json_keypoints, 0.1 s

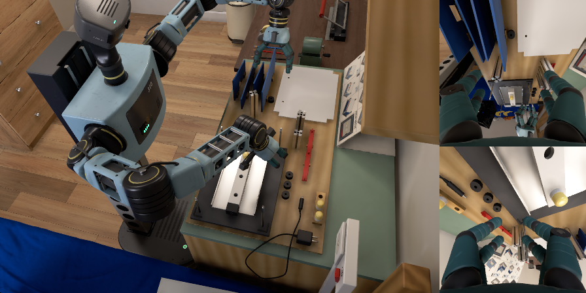R 503 1 928, 22 36 -91, -87 50 -1, 32, tips 18 -24 131, 19 24 131, -19 23 131, -19 -24 131. L 445 327 1005, -2 -36 -93, 100 -8 0, 100, tips 19 58 131, 19 -58 131, -19 -58 131, -19 58 131. Base. Camera 588 -615 1793, -23 56 -79, 96 27 -9
{"right": {"points": [476.5, -41.7, 1036.6, 525.6, -11.8, 928.1, 480.4, 14.4, 927.5], "thumb": [18.2, -24.3, 130.6], "index": [18.6, 24.1, 130.7], "middle": [-18.6, 23.4, 131.2], "ring": [-18.6, -23.8, 131.3]}, "left": {"points": [447.9, 369.6, 1117.2, 504.6, 322.1, 1005.4, 385.4, 331.5, 1004.9], "thumb": [18.5, 57.8, 131.1], "index": [18.6, -57.9, 131.0], "middle": [-18.6, -57.7, 131.4], "ring": [-18.6, 58.2, 131.4]}, "base": [0.0, 0.0, 0.000]}

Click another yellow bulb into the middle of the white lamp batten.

{"right": {"points": [540.6, -69.6, 1036.0, 590.1, -39.7, 927.6, 544.8, -13.4, 926.8], "thumb": [18.2, -23.6, 130.2], "index": [18.6, 25.1, 131.0], "middle": [-18.6, 23.7, 131.3], "ring": [-18.6, -23.6, 131.3]}, "left": {"points": [447.8, 369.8, 1117.1, 504.4, 322.2, 1005.3, 385.2, 331.6, 1004.9], "thumb": [18.5, 57.6, 131.0], "index": [18.6, -58.2, 130.9], "middle": [-18.6, -57.9, 131.3], "ring": [-18.6, 58.4, 131.3]}, "base": [0.0, 0.1, 0.000]}
